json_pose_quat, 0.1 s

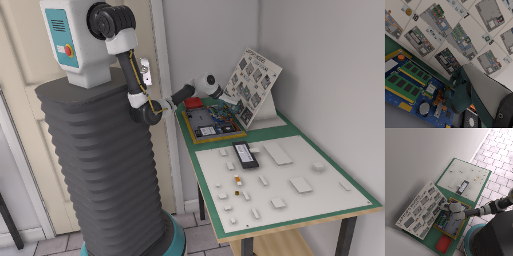R 439 -338 21, 3 -2 -100, 80 -60 3, 6, tips 17 32 106, 18 63 108, 6 43 74, -10 40 66, -21 39 60. Base. Camera -641 -1068 642, 66 59 -46, 64 -77 -7
{"arm": {"position": [0.439, -0.338, 0.021], "rotation": [0.014, 0.895, 0.445, 0.009], "gripper": 0.006, "thumb": [0.017, 0.032, 0.106], "index": [0.018, 0.063, 0.108], "middle": [0.006, 0.043, 0.074], "ring": [-0.010, 0.040, 0.066], "little": [-0.021, 0.039, 0.060]}, "base": [0.000, 0.000, 0.000]}

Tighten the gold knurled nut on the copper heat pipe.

{"arm": {"position": [0.439, -0.338, 0.020], "gripper": 0.007, "thumb": [0.017, 0.031, 0.106], "little": [-0.022, 0.039, 0.060]}}
